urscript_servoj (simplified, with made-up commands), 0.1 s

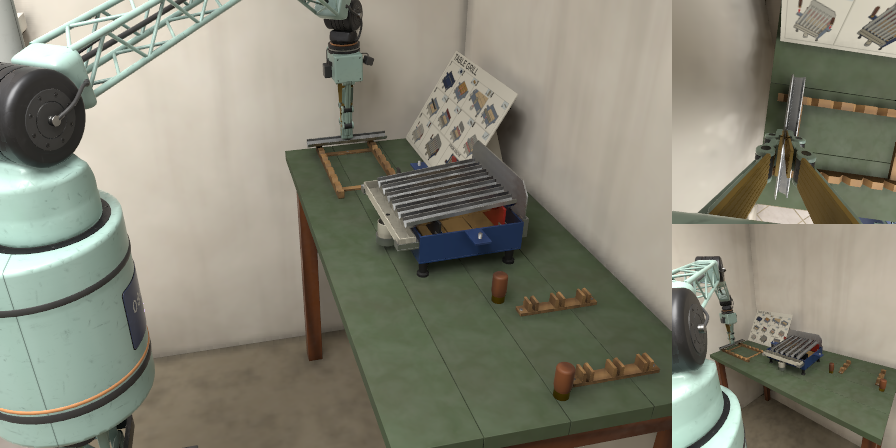R joints -54 75 46 0 59 52, 665 860 63, 1 0 -100, 3 -100 0, 4. Torso joints 227. Base. Camera 337 -987 795, 13 86 -49, 99 -17 -3
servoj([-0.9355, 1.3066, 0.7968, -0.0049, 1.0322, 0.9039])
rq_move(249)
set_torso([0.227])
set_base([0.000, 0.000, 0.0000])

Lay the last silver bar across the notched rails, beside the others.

servoj([-0.9017, 1.2264, 0.9424, -0.0014, 0.9723, 0.8695])
rq_move(255)
set_base([0.000, 0.000, -0.0004])
